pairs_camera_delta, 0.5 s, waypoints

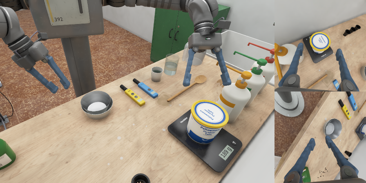R -285 -20 625, 39 70 60, 92 -28 -28, 40. L 231 -30 563, 3 100 -7, -100 2 -8, 124. Camera 529, 4 -75 -66

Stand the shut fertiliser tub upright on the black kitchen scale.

R: position x=+0 y=+0 z=+0 rotation rx=+0.1 ry=-0.1 rz=+0.0 | L: position x=+0 y=-10 z=+3 rotation rx=+0.3 ry=+0.1 rz=+0.2
